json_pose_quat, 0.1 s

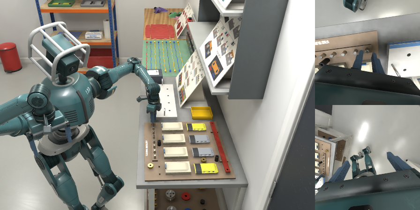R 349 -305 402, 0 1 -100, -30 -95 -1, 110. L 276 391 67, 0 -1 -100, -30 95 -1, 25. Base. Camera 1092 -704 1094, -48 67 -56, 81 59 1
{"right": {"position": [0.349, -0.305, 0.402], "rotation": [0.003, -0.989, 0.150, -0.001], "gripper": 0.110}, "left": {"position": [0.276, 0.391, 0.067], "rotation": [0.001, -0.151, 0.989, -0.003], "gripper": 0.025}, "base": [0.000, 0.000, 0.000]}

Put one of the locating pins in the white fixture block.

{"left": {"position": [0.276, 0.390, 0.064]}}
